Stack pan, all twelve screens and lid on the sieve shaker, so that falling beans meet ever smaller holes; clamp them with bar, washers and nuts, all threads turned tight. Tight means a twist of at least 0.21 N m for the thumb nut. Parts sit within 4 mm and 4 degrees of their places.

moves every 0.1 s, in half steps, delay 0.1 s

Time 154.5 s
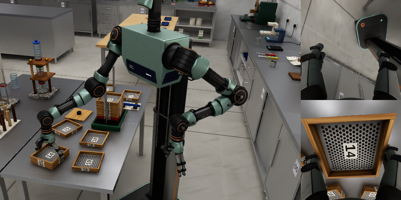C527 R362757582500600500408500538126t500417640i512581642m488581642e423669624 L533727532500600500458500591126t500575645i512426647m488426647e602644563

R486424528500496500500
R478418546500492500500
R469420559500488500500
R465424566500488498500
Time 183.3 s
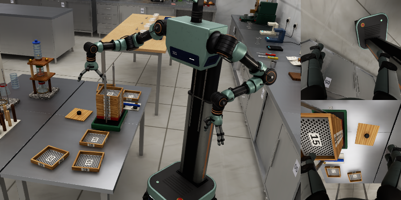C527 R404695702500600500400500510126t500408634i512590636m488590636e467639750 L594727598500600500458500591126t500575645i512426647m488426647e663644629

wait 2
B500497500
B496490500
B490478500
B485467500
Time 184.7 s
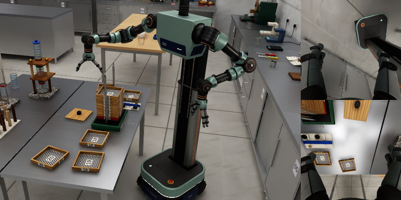C527 R390695751500600500400500510126t500408634i512590636m488590636e453639796 L580727647500600500458500591126t500575645i512426647m488426647e649644675

B481459500
R504496493 B486469500
B491480500
B496492500
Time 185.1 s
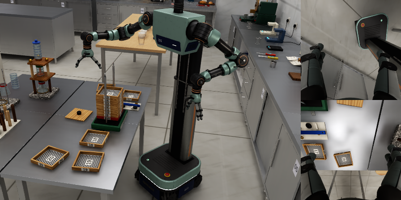C527 R384695769500600500400500510126t500408634i512590636m488590636e448639815 L575727664500600499458501591126t500575645i512426647m488426647e644643693

hold
hold
hold
hold
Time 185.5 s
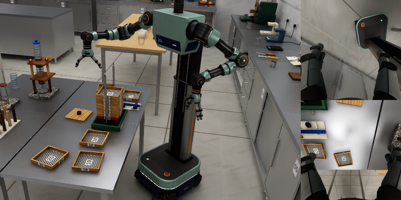C527 R385695768500600500400500510126t500408634i512590636m488590636e447639817 L575727664500600500458500591126t500575645i512426647m488426647e644643695

hold
hold
hold
hold
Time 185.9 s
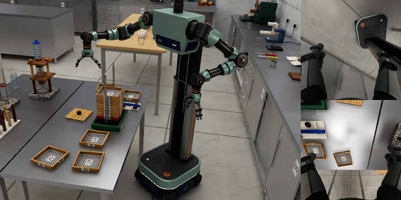C527 R384695769500600500400500510126t500408634i512590636m488590636e447639817 L575727665500600500458500591126t500575645i512426647m488426647e643644696

R510514512
R517534532500498500500
R527554555500496500500
R533568567500494500500
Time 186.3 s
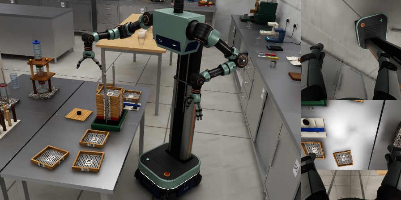C527 R386700773500600500400500509126t500408634i512590636m488590636e449637820 L575727664500600500458500591126t500575645i512426647m488426647e643644696

R538576572500494502500
R538576572500494502500
R536576571500494500500
R536578571
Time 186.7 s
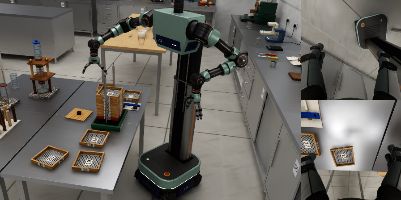C527 R394716789500600500400500505126t500408634i512590636m488590636e452626830 L575727665500600500458500591126t500575645i512426647m488426647e643644696

R535578573500496500500
R535576573500494500500
R537578574500494500500
R538578572500494500500
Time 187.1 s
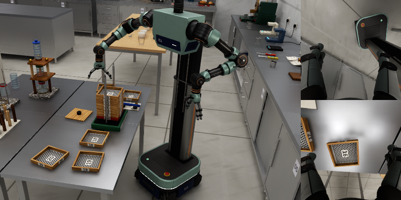C527 R401733804500600500400500501126t500408634i512590636m488590636e458628833 L575727665500600500458500591126t500575645i512426647m488426647e643644696

R536574569500494500500
R533568565502494500500
R526554551
R519540537
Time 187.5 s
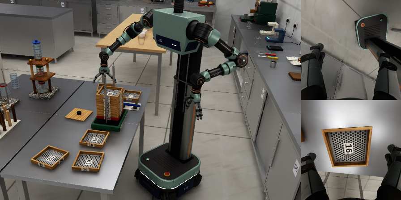C527 R408749819500600500400500497126t500408634i512590636m488590636e466638833 L575727665500600500458500591126t500575645i512426647m488426647e643644696

R510520519500498500500
hold
hold
hold
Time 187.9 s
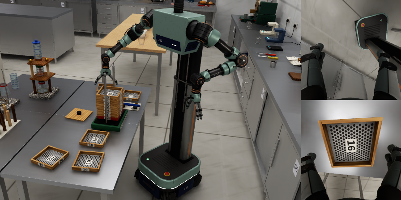C527 R410753822500600500400500496126t500408634i512590636m488590636e468642832 L575727665500600500458500591126t500575645i512426647m488426647e643644696

hold
R500512500
R500526502
R500534500
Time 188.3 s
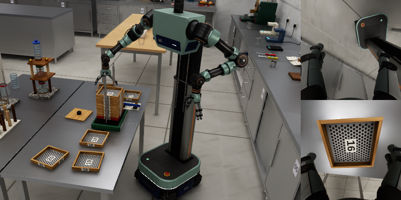C527 R410755822500600500400500496126t500408634i512590636m488590636e469643831 L575727665500600500458500591126t500575645i512426647m488426647e643644696

R498532500
R500532500502502502500
R500528498
R502516498
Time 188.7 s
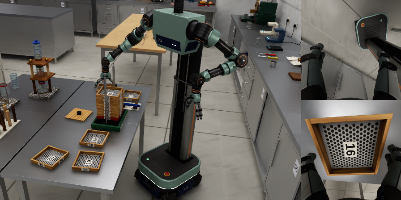C527 R409762823500600500400500497126t500408634i512590636m488590636e469650825 L575727665500600500458500591126t500575645i512426647m488426647e643644696

R500504498500500500500
hold
hold
Rt500503502i500496503m500496503
Rt500504503i500495504m500495504
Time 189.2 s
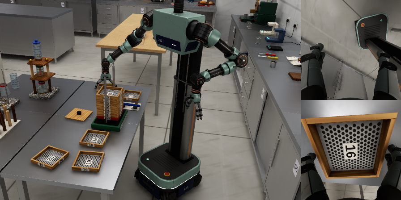C527 R409763822500600500400500497126t500408634i512590636m488590636e469652823 L575727665500600500458500591126t500575645i512426647m488426647e643644696

Ri500495504m500495504
Rt500503503i500495504m500494504
Rt500503503i500494504m500494504
Rt500504503i500493504m500498501
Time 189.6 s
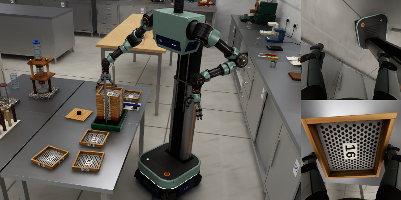C527 R409763822500600500400500497126t500412638i512585641m488584641e469652823 L575727665500600500458500591126t500575645i512426647m488426647e643644696

Rt500502501i500497501m500498501
Rt500513506i500490504m500490504
Rt500524510i500481507m500480508
Rt500533511i500474509m500474509
R500496500m500475508
R500476498i500475508
R497452495m500475508
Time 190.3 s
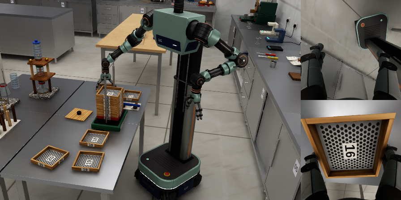C527 R409763822500600500400500497126t500416640i512581642m488581642e469652823 L575727665500600500458500591126t500575645i512426647m488426647e643644696

R486426479
R476412460500502500500
R467410444500504500500
R462416438500506498500
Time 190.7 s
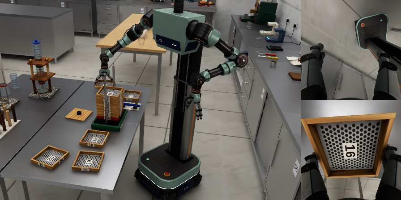C527 R406749818499600500400499497126t500416640i512581642m488581642e467641832 L575727665500600500458500591126t500575645i512426647m488426647e643644696

R457416433498506498500
R457416433498506500500
R461418436
R461416436500504500500
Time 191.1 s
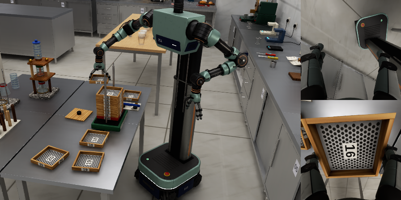C527 R398732805500600500400500502126t500416640i512581642m488581642e458630833 L575727665500600500458500591126t500575645i512426647m488426647e643644696

R457416433500506500500
R457416433500506500500
R461418436500506500500
R460418438
